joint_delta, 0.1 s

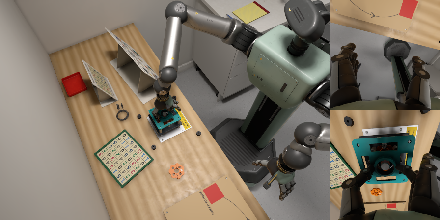R joints 123 40 -131 103 -67 20 -23, 535 -272 128, 0 -1 -100, -99 15 0, 47, tips 0 -33 144, 23 89 140, 0 32 146, -23 80 145. L joints 151 47 -132 120 -78 36 -118, 440 282 276, 0 0 -100, 0 -100 0, 126, tips 0 76 145, 23 -74 147, 0 -74 147, -23 -74 147. Torso joints 697. Base. Camera 887 263 1222, -29 -43 -86, -80 60 -4

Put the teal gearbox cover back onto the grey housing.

R496499500499502497501485t500522493i500500500m500467488r500500500 B500500500
